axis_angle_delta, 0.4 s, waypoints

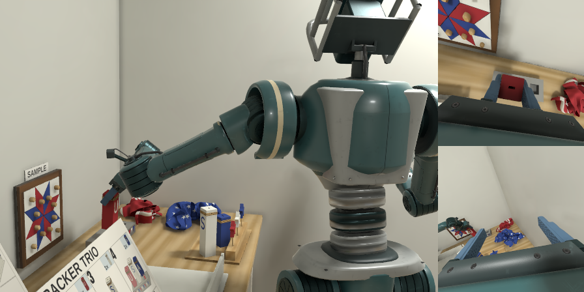R 573 -163 366, 61 79 -7, 78 -62 -10, 110. L 495 570 166, 34 55 -76, 90 -43 9, 38. Base. Camera -960 571 582, 96 -23 -17, -23 -97 3

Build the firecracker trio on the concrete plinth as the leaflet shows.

right position: 0.0 0.0 0.0
left position: -0.4 1.8 -1.5; rotation: 0.10 -0.13 0.99 3.0; gripper: 2.9
base: 0.0 0.0 0.0
